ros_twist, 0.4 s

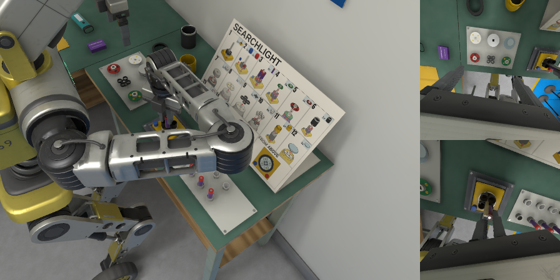R 313 -58 95, 0 0 -100, 59 -80 0, 13. L 295 215 216, 0 0 -100, 0 -100 0, 110. Base. Camera 89 -610 860, 32 46 -83, 87 -49 6

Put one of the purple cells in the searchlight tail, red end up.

right_twist: {linear: {x: 0.000, y: 0.000, z: -0.004}, angular: {x: 0.00, y: 0.00, z: 0.00}}
right_gripper: {position: 0.009}
left_twist: {linear: {x: 0.000, y: 0.000, z: 0.000}, angular: {x: 0.00, y: 0.00, z: 0.00}}
left_gripper: {position: 0.110}
cmd_vel: {linear: {x: 0.000, y: 0.000}, angular: {z: 0.000}}
